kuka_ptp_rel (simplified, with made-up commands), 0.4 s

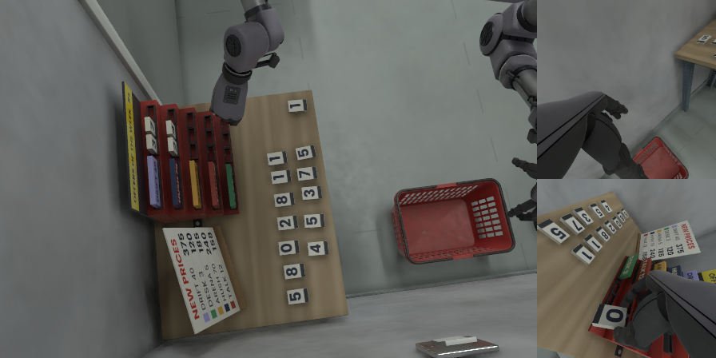R joints -57 45 132 -8 -55 35, 208 -419 115, -15 -34 -93, 98 6 -18, 17, tips 15 23 124, 22 66 126, 5 44 64, -12 41 57, -27 39 52. L joints -12 -3 138 -2 -99 5, 334 258 187, -17 -8 -98, -98 -10 18, 96, tips 15 12 123, 26 -105 124, 5 -106 125, -16 -106 122, -40 -102 103. Torso joints 541. Base. Camera 590 -263 1101, -22 -3 -98, -13 99 0

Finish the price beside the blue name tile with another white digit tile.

R: PTP_REL {A1 1.08, A2 -7.86, A3 -7.80, A4 -37.68, A5 2.64, A6 6.98}
R: GRIP(2.2)
R: SET_middle({middle_x 0.0, middle_y 1.0, middle_z -0.9})
R: SET_ring({ring_x -0.1, ring_y 0.9, ring_z -0.8})
R: SET_little({little_x -0.2, little_y 0.7, little_z -0.9})
L: PTP_REL {A1 -0.06, A2 0.18, A3 0.03, A4 0.12, A5 0.01, A6 0.12}
